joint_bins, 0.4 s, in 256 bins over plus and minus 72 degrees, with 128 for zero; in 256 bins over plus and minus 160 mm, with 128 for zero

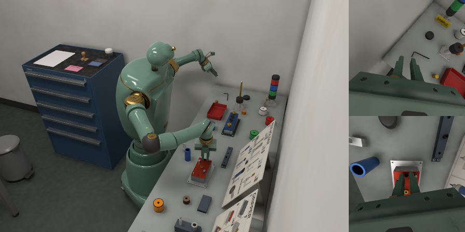R joints 101 53 -94 108 120 -103 164, 497 -255 70, 0 1 -100, 97 23 0, 14. L joints 145 133 -110 140 92 -102 -118, 341 528 150, 59 27 -76, 42 -91 1, 19. Torso joints 231. Base. Camera 788 -1327 1157, -32 74 -59, 93 37 -4

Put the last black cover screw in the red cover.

131 128 131 128 135 121 111 32 128 128 128 128 128 128 128 43 128 128 128 128
